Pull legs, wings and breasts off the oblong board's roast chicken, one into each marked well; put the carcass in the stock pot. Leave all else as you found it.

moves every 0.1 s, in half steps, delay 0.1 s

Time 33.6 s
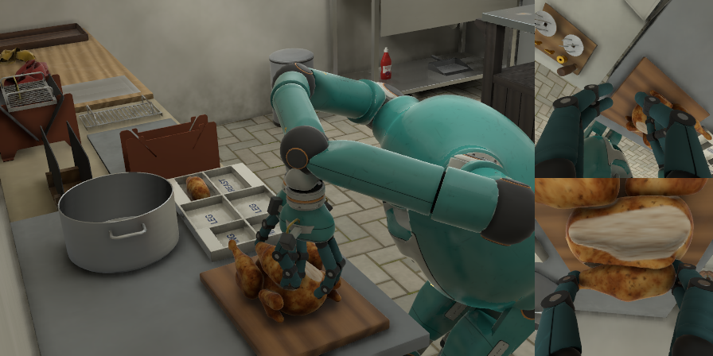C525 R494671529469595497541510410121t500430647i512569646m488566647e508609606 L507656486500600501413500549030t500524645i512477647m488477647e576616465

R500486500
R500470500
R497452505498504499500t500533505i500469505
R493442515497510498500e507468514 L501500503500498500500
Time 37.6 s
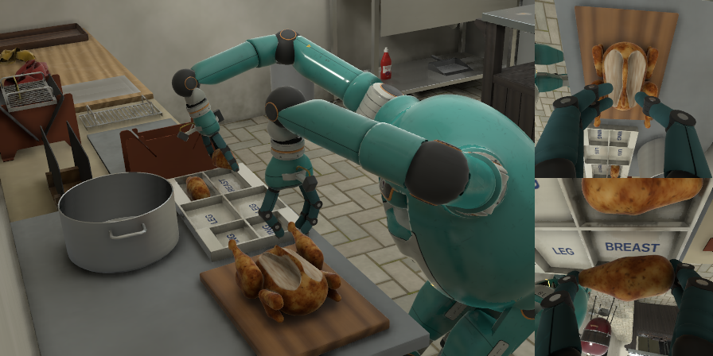C525 R461678671534594498462516591121t500429647i512568647m488566647e507613705 L501654530500600500410500456030t500524645i512477647m488477647e554605477

R499514497t500531505i500469504m500471503 L498516499498500499500
R499532497 L496536500
R501544498502500501500 L494552498498500499500
R500544500 L494558498
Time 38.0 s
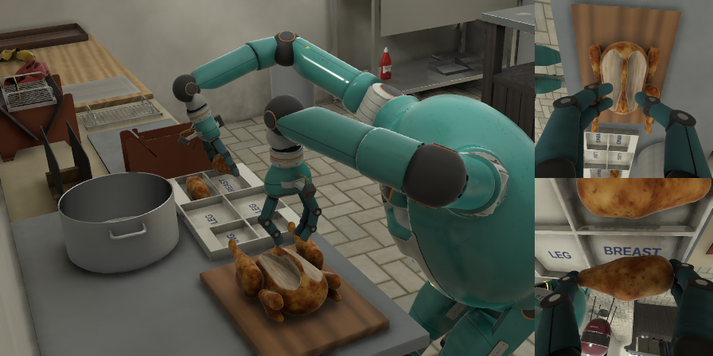C525 R461682670534594498461516591121t500428647i512567647m488565647e507614705 L501658530500600499410500456030t500524645i512477647m488477647e553606477

R500534500 L498556499e495512497
R500520500 L501548498
L501532498
L500520500
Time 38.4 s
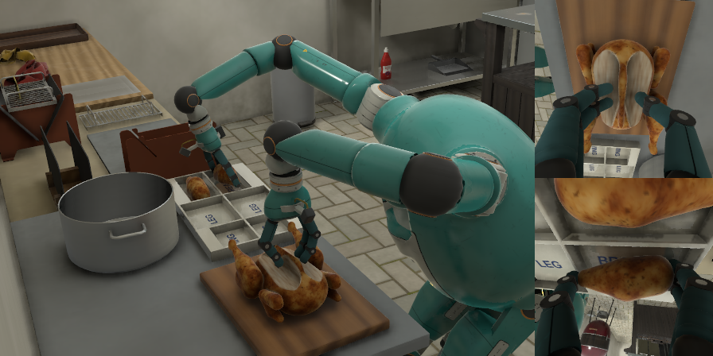C525 R461690670534594499461515591121t500428647i512567648m488565647e506616705 L500671529501600499410500456030t500524645i512477647m488477647e552609476

hold
hold
hold
R502500497t500516504i500485503m500486503 Lt500496500i500505500m500505500
Rt500500499i500500501m500500501
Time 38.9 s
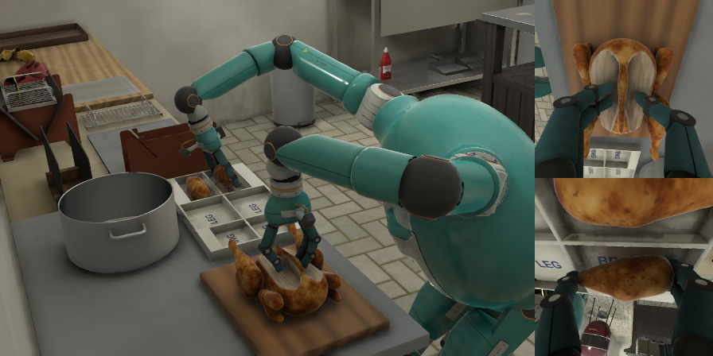C525 R461690670534594499461515591121t500428647i512567648m488565647e506616705 L500672529501600499410500456030t500524645i512477647m488477647e551610476

R500500496t500499500i500502500m500502500 Lt500496500i500505500m500505500
R500500496t500498500i500502500m500502500 Lt500496500i500505500m500505500
R500498496t500497499i500502500m500503500 Lt500496500i500505500m500505500
R501494498t500493496i500507497m500511496 Lt500496500i500505500m500505500
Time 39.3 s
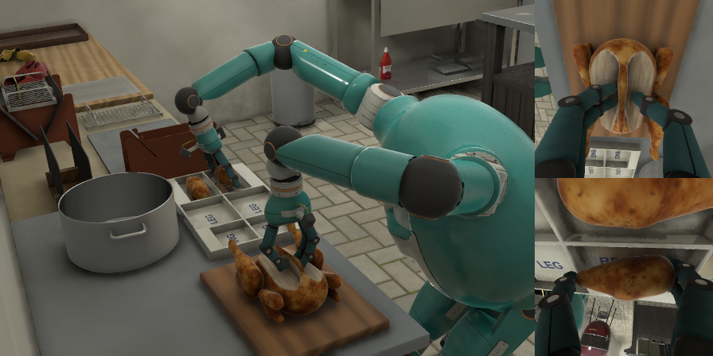C525 R462690669534594499461515591126t500425645i512571647m488567647e506616705 L500672529501600499410500456020t500519645i512483647m488483647e551610476

R500484500t500496497i500509496m500512495 Lt500496500i500505500m500505500
R500470500m500508497 Lt500496500i500505500m500505500
R500452500i500503499 Lt500496500i500505500m500505500
R500442500t500499500 Lt500496501i500506500m500501500
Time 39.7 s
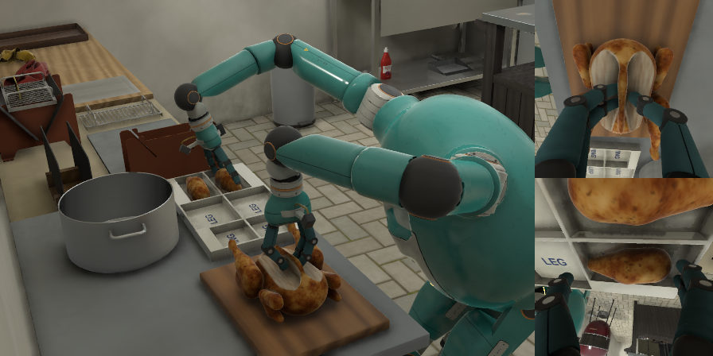C525 R462687669534594499461515591126t500420643i512578644m488578644e506616705 L500672529501600499410500456010t500515645i512488647m488488647e551610476

R500448500e507484497 Lt500496500i500500499
R500462500e505484496 Lt500495500i500500499
R499482502 Lt500495500
Lt500494497i500508497m500507497
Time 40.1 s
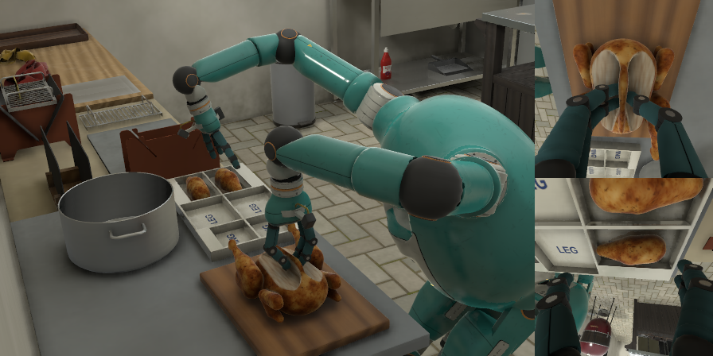C525 R462675669534594499461515591126t500419642i512580644m488579644e508612705 L500672529501600499410500456003t500509645i512489647m488489647e551610476

R500500500 Lt500486491i500516493m500515493
Lt500478485i500522489m500522489
L498500499t500476484i500523488m500522489
Lt500476484i500524488m500522489
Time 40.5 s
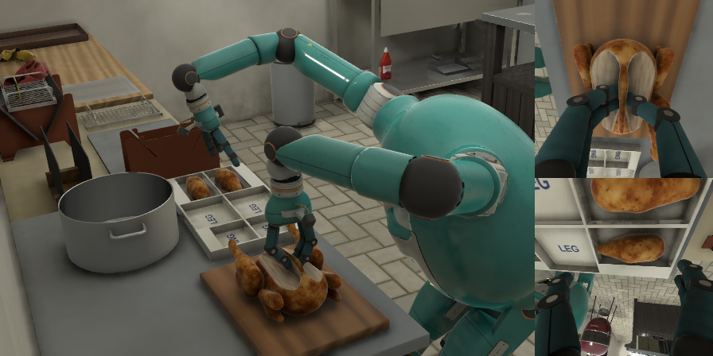C525 R462675669534594499461515591126t500419642i512580644m488579644e508612705 L500673529501600499410500456000t500505644i512492646m488491646e551610476

R505500492499496502500t500510503i500490503m500491503
R513498475494490506500t500514503i500486503m500488503
R524496451490482512500t500511502 L498498499
R538492422485472519500t500504501i500488501m500488501
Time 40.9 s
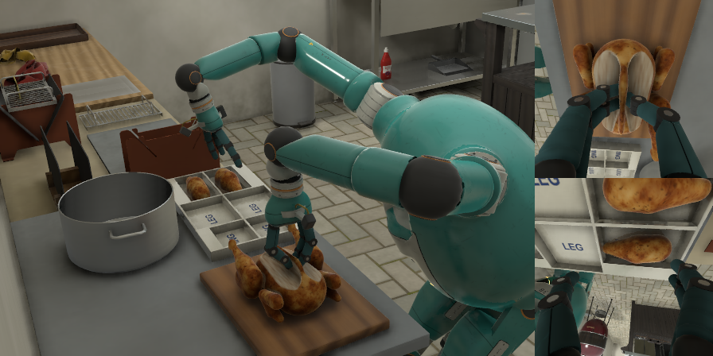C525 R464674665531595498456516588122t500430645i512569647m488570646e509612706 L500673529501600499410500456000t500505643i512492646m488492646e551610476

R549490401484464525500i500488500m500487500
R555490393483460527500t500503500i500489500m500488500e513482501
R557490389484458528500t500509500i500489500m500488500e506476490
R558488388486458529500t500510500i500489500m500488500
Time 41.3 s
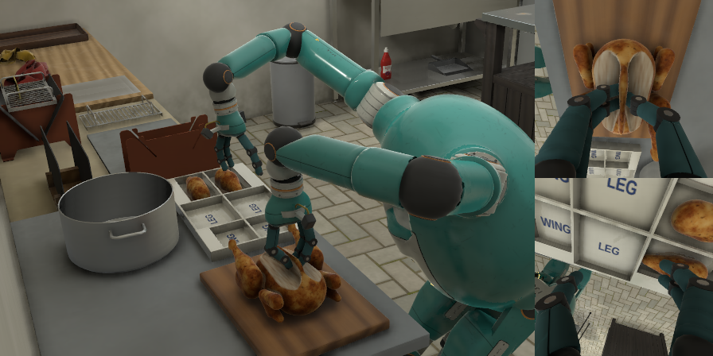C525 R473673647516598494434516573107t500432646i512557647m488557646e512609708 L500673529501600499410500456000t500505643i512492646m488492646e551610475

R555488388489458528500t500510500i500489500m500488500e483486475
R555490388491458530500t500509500i500489500m500488500
R555492388492458531500t500509499i500489500m500489500
R558490388494458532500t500509499i500495500m500495500
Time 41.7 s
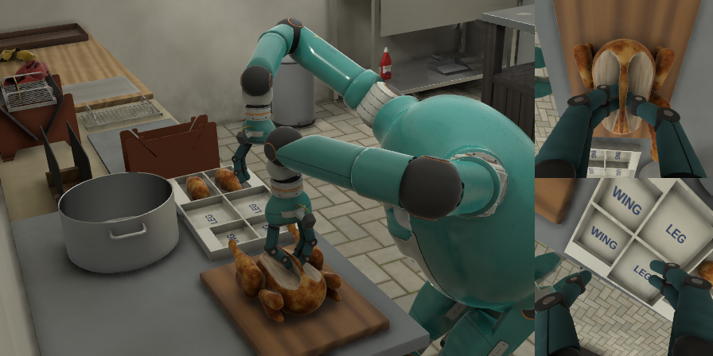C525 R487670620494599487410500544078t500446646i512542647m488541647e509605701 L500673529501600499410500456000t500505643i512492646m488492646e551611475

R558488388496458533500t500510500i500496500m500496500e465468413
R555490388498458532500t500510500e466468397
R555490388503460533500t500505500i500499500m500499500e464476379
R558490388504460534500t500506499i500492499m500493499e475476365
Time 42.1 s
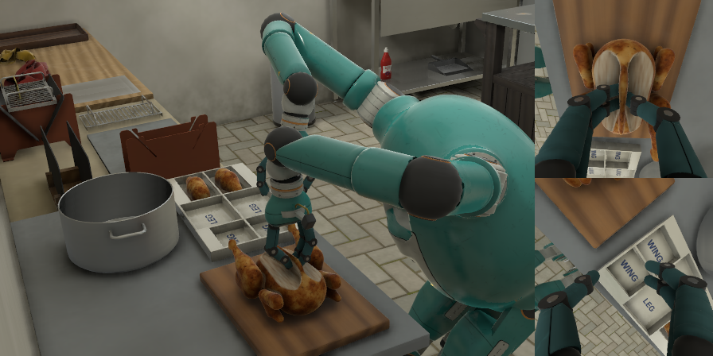C525 R498668598477596481403480517063t500457646i512537647m488537647e502597682 L500673529501600499410500456000t500505643i512492646m488492646e551611476

R557492389504462534500t500503500i500499500m500499500e487482358
R555490388506462535500t500508499i500495499m500495499e496492350
R553490391508464536500t500502500i500503500m500503500e510500352
R551494395511466535500e522508359
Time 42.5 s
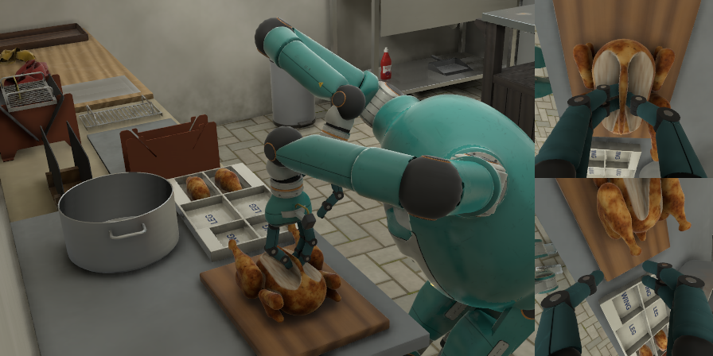C525 R513665570457587475413453484051t500464645i512533646m488533646e499593650 L500673529501600499410500456000t500505643i512492646m488492646e551610476

R540500412510472528500m500503501e523516386 Lt500477485i500524487
R524506437506480520500
R508510462502488511500
R498510484
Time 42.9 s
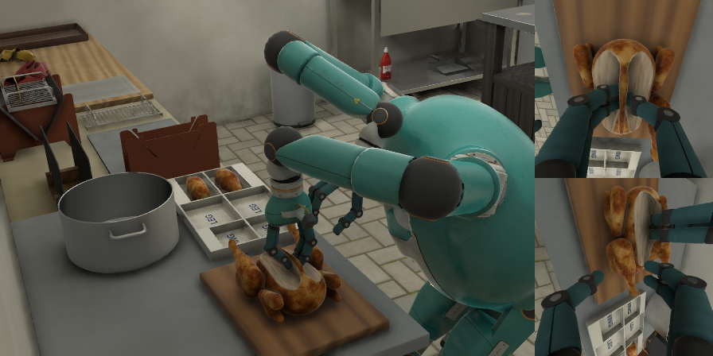C525 R520665553446579471428439466055t500464645i512536646m488536647e504596624 L500673529501600499410500456000t500505644i512492646m488492646e551611476

R495508497
R496504500500500500500
hold
hold
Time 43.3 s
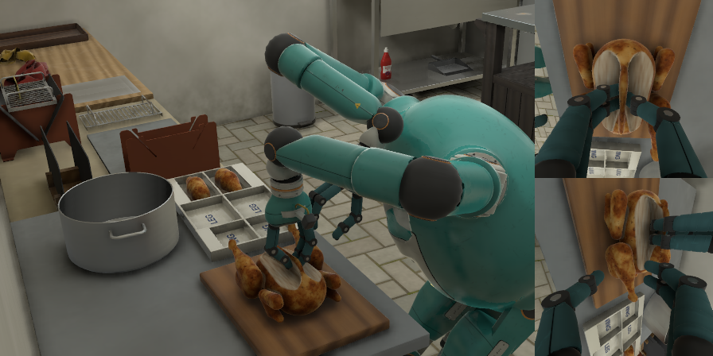C525 R519667552446579471429438466055t500464645i512536646m488536647e504597622 L500673529501600499410500456000t500505644i512492646m488492646e551611475

hold
R492510497502500501500
R485522493
R476534489502500501500
R473540487504500500500
